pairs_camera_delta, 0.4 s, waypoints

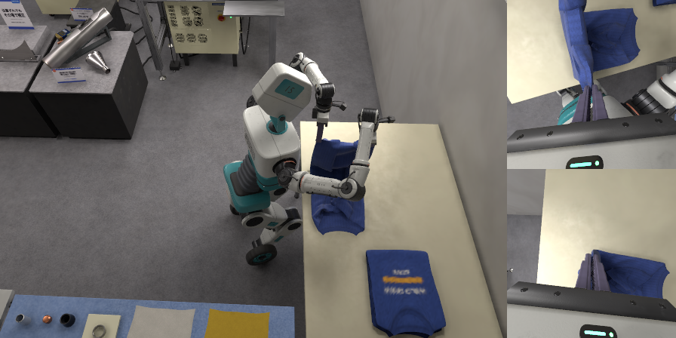R 538 -116 1708, 31 36 88, -8 93 -36, 4. L 304 -140 1739, 1 73 69, -14 68 -72, 6. Base. Camera 2446, -2 -56 -83

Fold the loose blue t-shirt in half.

R: position x=+2 y=-26 z=+17 rotation rx=+0.3 ry=-2.1 rz=-3.2 grip=-3 | L: position x=+2 y=-13 z=+9 rotation rx=+0.2 ry=-2.2 rz=-2.9 grip=+2 | base forward=+0 left=+0 turn_left=-3.7
